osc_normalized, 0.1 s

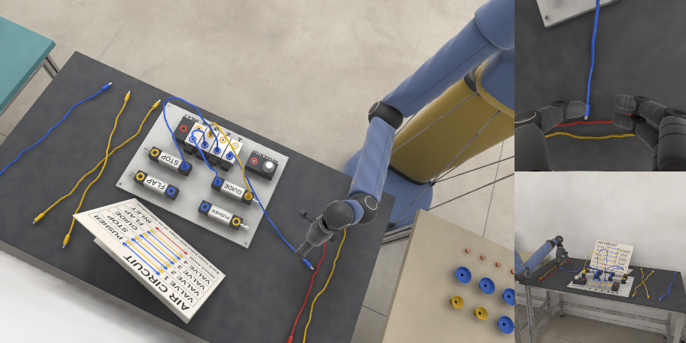R 758 -326 77, 16 1 -99, -98 12 -16, 41, tips 0 -32 158, 15 31 160, -15 31 160. Base. Camera 1057 -478 1251, -32 -10 -94, -56 82 10

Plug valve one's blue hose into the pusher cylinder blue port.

[0.064, 0.068, -0.049, -0.001, 0.065, -0.027, 0.47, 0.000, 0.000, 0.000, 0.000, 0.000, 0.000, 0.000, 0.000, 0.000, 0.000, 0.000, 0.000]
